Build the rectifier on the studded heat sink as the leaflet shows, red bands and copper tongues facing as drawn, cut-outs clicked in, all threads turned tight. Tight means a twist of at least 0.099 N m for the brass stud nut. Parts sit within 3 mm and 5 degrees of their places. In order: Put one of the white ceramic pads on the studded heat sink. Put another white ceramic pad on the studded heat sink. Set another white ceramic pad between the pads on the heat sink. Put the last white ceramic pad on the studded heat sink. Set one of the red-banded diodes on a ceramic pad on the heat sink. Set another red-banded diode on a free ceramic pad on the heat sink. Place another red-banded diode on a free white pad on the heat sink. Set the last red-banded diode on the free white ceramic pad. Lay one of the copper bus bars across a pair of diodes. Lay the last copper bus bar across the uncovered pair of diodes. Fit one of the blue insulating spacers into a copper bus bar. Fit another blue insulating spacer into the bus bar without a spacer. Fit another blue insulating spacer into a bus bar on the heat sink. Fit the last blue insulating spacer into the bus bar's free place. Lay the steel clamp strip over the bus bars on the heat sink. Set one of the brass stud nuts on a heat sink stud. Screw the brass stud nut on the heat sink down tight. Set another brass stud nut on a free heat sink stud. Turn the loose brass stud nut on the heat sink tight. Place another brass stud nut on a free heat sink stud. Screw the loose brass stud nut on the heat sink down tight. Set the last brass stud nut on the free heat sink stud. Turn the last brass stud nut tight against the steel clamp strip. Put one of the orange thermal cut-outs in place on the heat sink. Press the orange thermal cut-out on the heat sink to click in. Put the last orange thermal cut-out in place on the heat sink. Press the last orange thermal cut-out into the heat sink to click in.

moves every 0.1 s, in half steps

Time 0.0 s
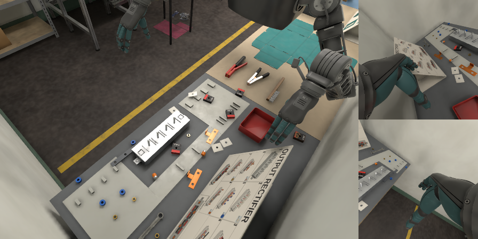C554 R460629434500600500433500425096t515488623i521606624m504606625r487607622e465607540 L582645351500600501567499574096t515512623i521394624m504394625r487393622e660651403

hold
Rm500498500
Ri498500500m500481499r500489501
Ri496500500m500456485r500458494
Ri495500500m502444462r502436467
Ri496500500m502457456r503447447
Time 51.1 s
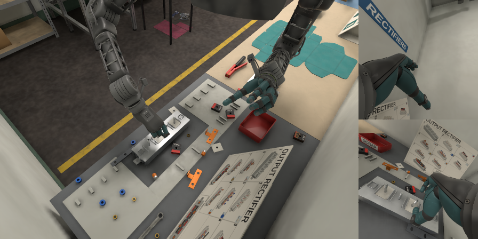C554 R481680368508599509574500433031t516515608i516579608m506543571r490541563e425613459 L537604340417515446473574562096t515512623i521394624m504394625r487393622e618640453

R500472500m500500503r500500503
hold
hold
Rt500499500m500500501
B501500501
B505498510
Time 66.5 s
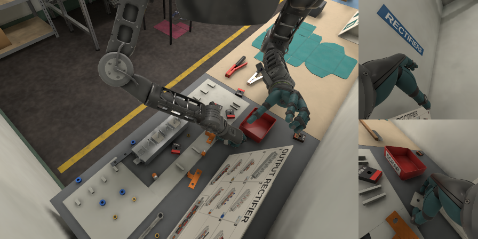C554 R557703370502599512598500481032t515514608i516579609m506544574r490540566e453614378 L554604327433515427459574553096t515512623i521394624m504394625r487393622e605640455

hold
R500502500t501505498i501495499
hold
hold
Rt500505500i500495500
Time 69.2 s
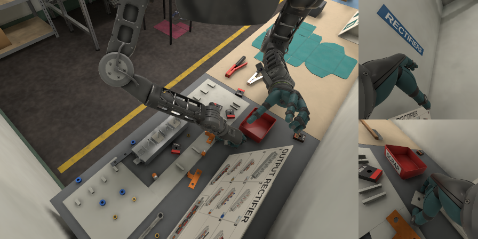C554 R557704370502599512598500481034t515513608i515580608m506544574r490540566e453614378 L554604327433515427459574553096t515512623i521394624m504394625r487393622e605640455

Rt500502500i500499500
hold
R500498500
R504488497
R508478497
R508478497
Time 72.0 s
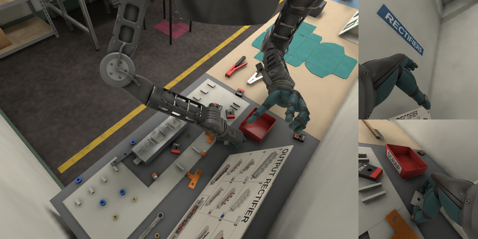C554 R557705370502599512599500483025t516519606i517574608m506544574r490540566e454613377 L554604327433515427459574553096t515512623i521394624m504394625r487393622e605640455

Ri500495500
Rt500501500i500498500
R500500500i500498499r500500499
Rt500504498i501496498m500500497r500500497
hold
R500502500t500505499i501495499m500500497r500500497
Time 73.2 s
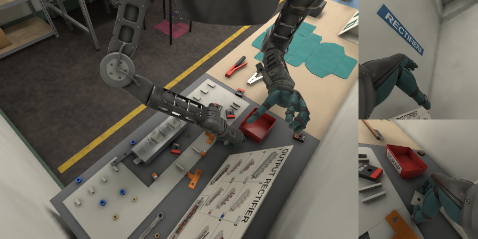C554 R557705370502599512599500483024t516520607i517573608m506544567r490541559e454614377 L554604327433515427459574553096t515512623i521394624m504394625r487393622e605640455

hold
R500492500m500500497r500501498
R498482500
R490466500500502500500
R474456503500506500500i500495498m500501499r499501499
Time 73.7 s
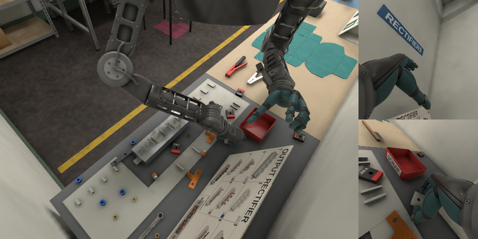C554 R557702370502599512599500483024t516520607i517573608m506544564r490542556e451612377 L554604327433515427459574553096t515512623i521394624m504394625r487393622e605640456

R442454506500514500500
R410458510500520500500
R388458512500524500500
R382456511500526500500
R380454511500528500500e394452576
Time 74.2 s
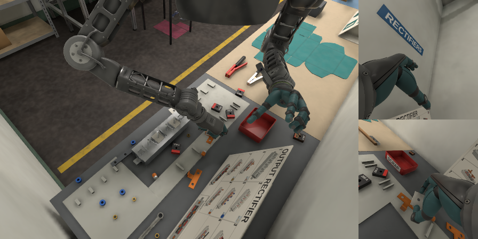C554 R533688372505599511594500465025t516519607i516573608m506545563r489543556e426607391 L554604327433515427459574553096t515512623i521394624m504394625r487393622e605640455

R380456513502530502500
R380454513500530502500
R382456513500530500500
R388460512500526500500
R398468510500520500500
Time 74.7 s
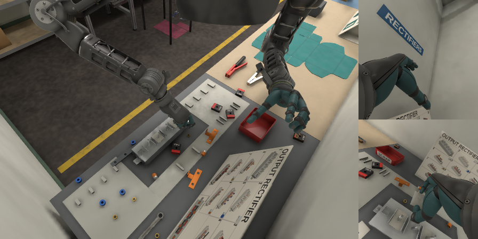C554 R501676376507599510581500441025t516519607i516573608m506545563r489543556e402589415 L554604327433515427459574553096t515512623i521394624m504394625r487393622e605640455

R426494507500516500500
R454520504500510500500
R480528502502506500500
R494522499
R500516500500502502500
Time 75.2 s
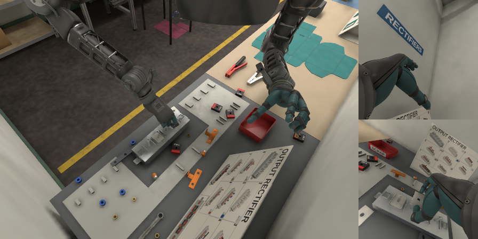C554 R490679376508599510575500434025t516519607i516573608m506545563r489543556e399584423 L554604327433515427459574553096t515512623i521394624m504394625r487393622e605640455

R500514500
R500508500
hold
hold
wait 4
R498506502500502500500
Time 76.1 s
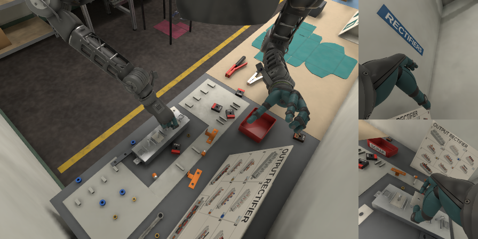C554 R490681376508599509575501433025t516519607i516573608m506545563r489543556e399585423 L554604327433515427459574553096t515512623i521394624m504394625r487393622e605640455

R497512505500504500500
R497514505
R498512500
R500514498
R500518498
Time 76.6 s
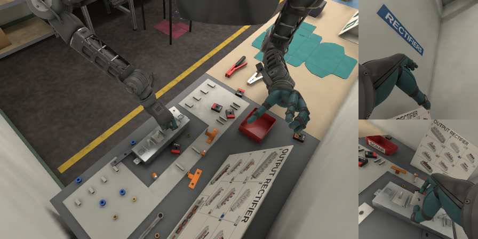C554 R490684377508599509573501432025t516519607i516573608m506545563r489543556e400587423 L554604327433515427459574553096t515512623i521394624m504394625r487393622e605640455

R500526500
R500534500
R500536500
R500530500
R500522500
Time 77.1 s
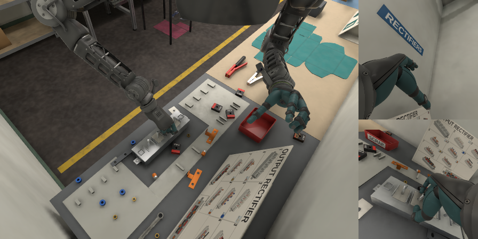C554 R490692377508599509573500432025t516519607i516573608m506545563r489543556e402592421 L554604327433515427459574553096t515512623i521394624m504394625r487393622e605640456

R498516500t500504499i500496499
Rt500501500i500499500
Rt500499500i500501500
R500500500t498497500i499503500
Rt498494501i499506500
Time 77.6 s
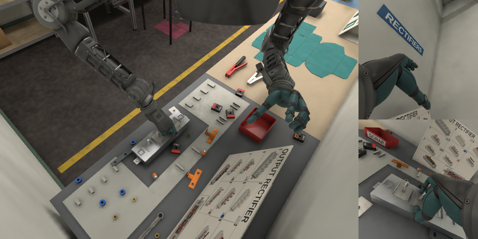C554 R489694377508599509573501432026t516518607i516574608m506545563r489543556e402593421 L554604327433515427459574553096t515512623i521394624m504394625r487393622e605640455

Rt499496501i499505501m500499505r500498504
Rm500499506r500499505
Rm500500506r500500506
Rt501499501m500500506r501499506
Rm500500505
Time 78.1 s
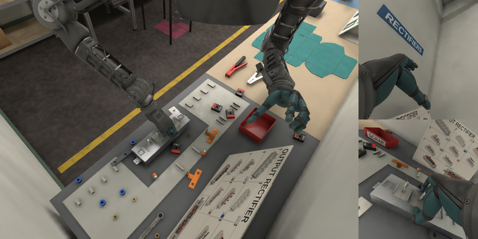C554 R490694377508599509573501432032t515515608i516579609m506544570r489542562e402593421 L554604327433515427459574553096t515512623i521394624m504394625r487393622e605640455

Rm500499504r501498504
Rt501499500
Rm500500501
R500500502t502499500
R500484500
R500464500t501500500
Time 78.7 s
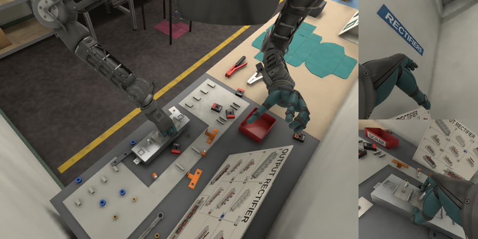C554 R490693377508599509573501432032t517514608i516579609m506544574r490540566e402592421 L554604327433515427459574553096t515512623i521394624m504394625r487393622e605640455

R500442500t499500500e486462502
R500430500
R500434498
R500452502
R502474502
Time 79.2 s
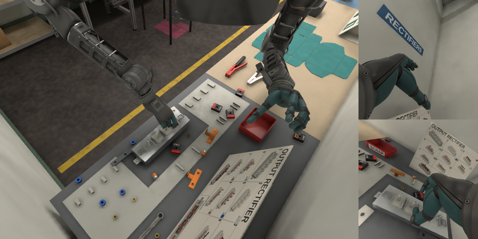C554 R489678377508599509573501432032t516514608i516579609m506544574r490540566e398583424 L554604327433515427459574553096t515512623i521394624m504394625r487393622e605640455

hold
hold
hold
R500500500 B501499495
B504497482
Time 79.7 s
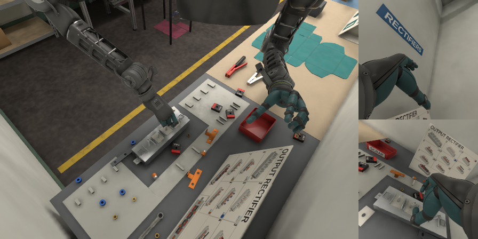C554 R489676377508599509573501431032t516514608i516579609m506544574r490540566e398582425 L552604327432515428460574554096t515512623i521394624m504394625r487393622e604640455

B508495464
B510493449
B512491441
B512492443
B511494453
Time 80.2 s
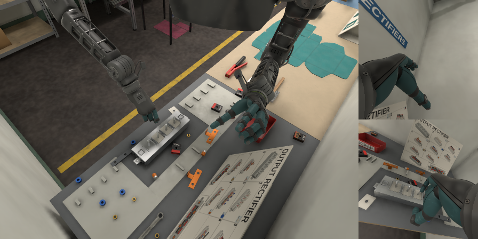C554 R472676383509599507558501419032t516514608i516579609m506544574r490540566e393582445 L525604321420515442470574560096t515512623i521394624m504394625r487393622e601640438

B507497470
hold
hold
hold
hold
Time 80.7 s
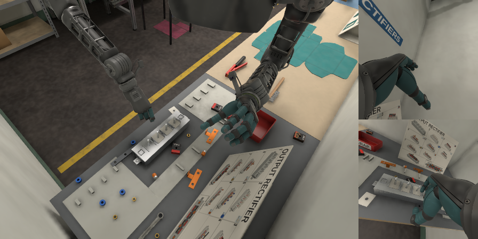C554 R470676384510599507555501417032t516514608i516579609m506544574r490540566e392582451 L521604320418515445472574561096t515512623i521394624m504394625r487393622e600640433

hold
hold
R503488504500498500500
R507478507500492500500
R512484510500478500500
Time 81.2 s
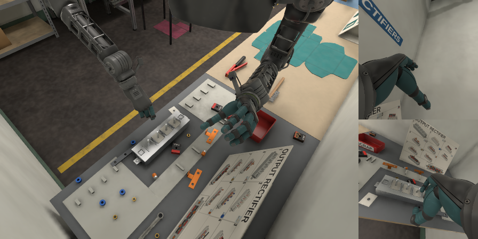C554 R471674385509599508559501419032t516514608i516579609m506544574r490540566e392581452 L521604320418515445472574561096t515512623i521394624m504394625r487393622e600640433

R517496513500462500500
R521502517500448500500
R522504519500440500500
R522504519500436500500
R521504517500434500500
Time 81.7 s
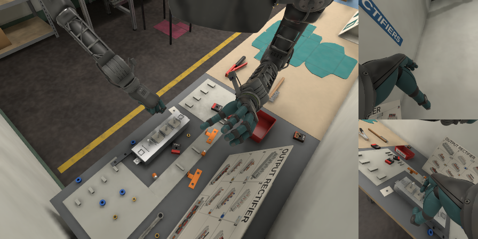C554 R476674390505599511591500459032t516514608i516579609m506544574r490540566e392581443 L521604320418515445472574561096t515512623i521394624m504394625r487393622e600640433

R521504517500434500500
R521504517500436500500
R519502517500436502500
R517502515500436502500e515512436
R519504515500436500500e518510432
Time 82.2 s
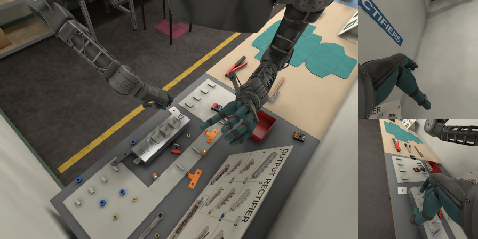C554 R481675394497599511598501518032t516514608i516579609m506544574r490540566e394585429 L521604320418515445472574561096t515512623i521394624m504394625r487393622e600640433

R517504513502436500500
R517504515502436500500
R517504515500436500500
R519502517500436502500
R519502515500436502500
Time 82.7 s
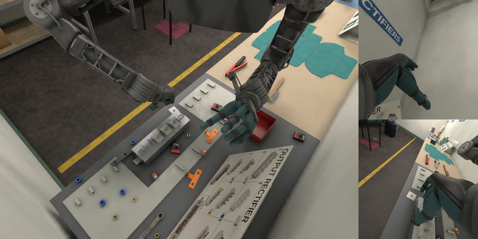C554 R485676398491599508571500571032t516514608i516579609m506544574r490540566e402589411 L521604320418515445472574561096t515512623i521394624m504394625r487393622e600640433

R517504515500436500500e541510434
R515504518500436500500e545508435
R517502517500436502500e550508436
R519504517500436502500e553512442
R517504517500436500500e555510446
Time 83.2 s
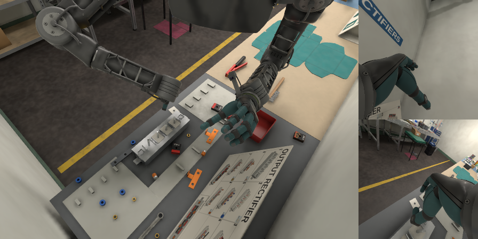C554 R489677403488599502518500598032t516514608i516579609m506544574r490540566e414592394 L521604320418515445472574561096t515512623i521394624m504394625r487393622e600640433

R517504517500438500500e558508447
R517504517500438500500
R518508519500436502500
R518510521500436502500
R518512519500436500500
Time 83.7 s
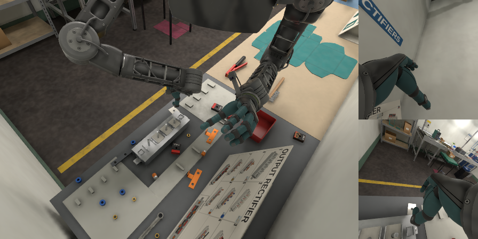C554 R494679407489599495459500591032t516514608i516579609m506544574r490540566e431594382 L521604320418515445472574561096t515512623i521394624m504394625r487393622e600640433

R517518517500436500500e565524476
R517526517500440502500e551550501
R518544519500456502500e538564520
R515562518500476500500e528564530
R508564509500490500500e514556532
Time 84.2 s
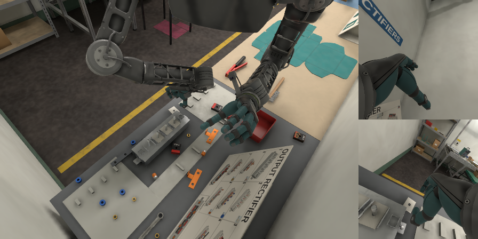C554 R498690411492599491427500568032t516514608i516579609m506544574r490540566e444607383 L521604320418515445473574561096t515512623i521394624m504394625r487393622e600640433

R501554504e505538526
R500536500e501524518
R500522500e497518517
R500514500e495516517
R498512500e495514515
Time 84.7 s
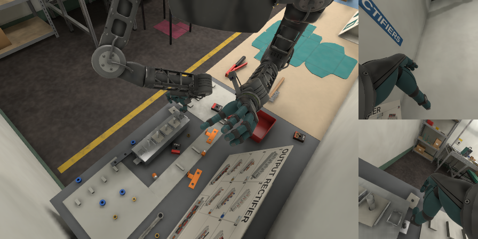C554 R498698412491599491426499568032t516514608i516579609m506544574r490540566e444614388 L521604320418515445472574561096t515512623i521394624m504394625r487393622e600640433

Re497510509
R500502500
hold
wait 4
R500502500
R500508498
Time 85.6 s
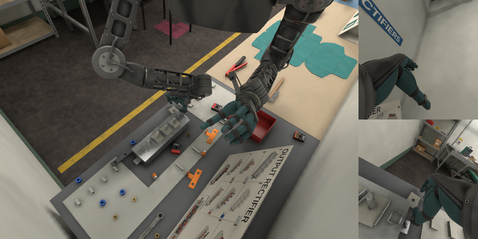C554 R498699411492599491426500568032t516514608i516579609m506544574r490540566e444616389 L521604320418515445472574561096t515512623i521394624m504394625r487393622e600640433

R497516496
R497522496
R498522498
R500518500
R500510500
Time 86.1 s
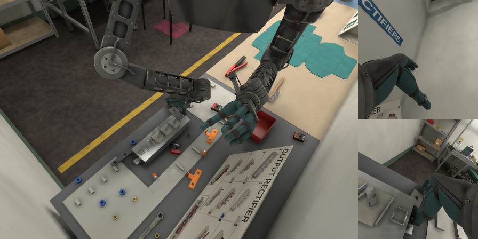C554 R498704411492599491426500568032t516514608i516579609m506544574r490540566e445617390 L521604320418515445472574561096t515512623i521394624m504394625r487393622e600640433

R500504500
Rt500505499i501495499
R500502498
R500500498
R500500500i501494499
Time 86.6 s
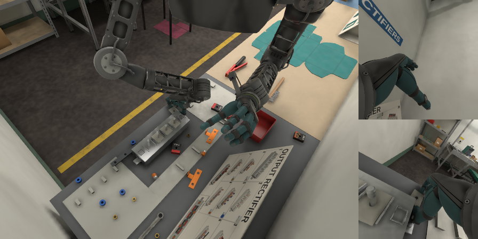C554 R498704411492599491426500568026t516518607i516574608m506544574r490540566e445617390 L521604320418515445473574561096t515512623i521394624m504394625r487393622e600640433

Rt501505499
Ri501495500
Rt500501499i500499499
Rt500504499i500496498m500500498r500501498
Rt500505499i501495498m500500497r500500497
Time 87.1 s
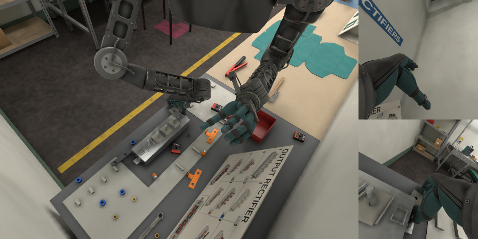C554 R498704411492599491426500568025t516518607i517573608m506544573r490540565e445617390 L521604320418515445472574561096t515512623i521394624m504394625r487393622e600640433

Ri501495498m500500497
Rm500500497r500500497
Rm500500497r500500497
Rm500500497
Rm500500497r500500497
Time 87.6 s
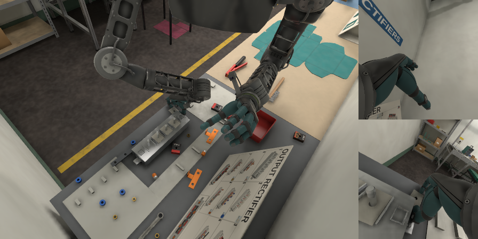C554 R498704411492599491426500568024t516519607i517573608m506544568r490540561e445617390 L521604320418515445472574561096t515512623i521394624m504394625r487393622e600640433

hold
Rm500500497r500501497
hold
R500496500m500500497r500501498
R500488500
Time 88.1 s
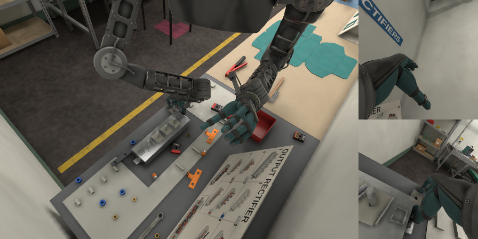C554 R498703411492599491426500568024t516519607i517573608m506544564r490541557e445617390 L521604320418515445472574561096t515512623i521394624m504394625r487393622e600640433

R500474500
R500458500m500501499r499501499
R500442498500508500500
R497430494500526500500
R493426485500542500500
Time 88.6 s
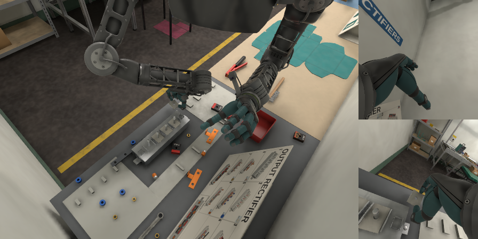C554 R498689410491599492436500577025t516519607i517573608m506545563r489542556e440613389 L521604320418515445473574561096t515512623i521394624m504394625r487393622e600640433

R487428472500554500500
R481436461500558500500
R477448451500560500500
R476460447500560500500
R476466445500562500500
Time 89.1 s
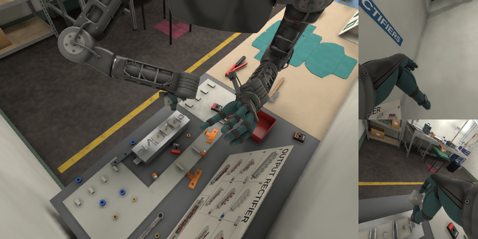C554 R492674399488599498485500599025t516519607i517573608m506545563r489542556e424606394 L521604320418515445473574561096t515512623i521394624m504394625r487393622e600640433

R474470446500562500500
R475470448500560500500
R475472450500560500500
R477472449500562498500
R475472452500562498500e463476531
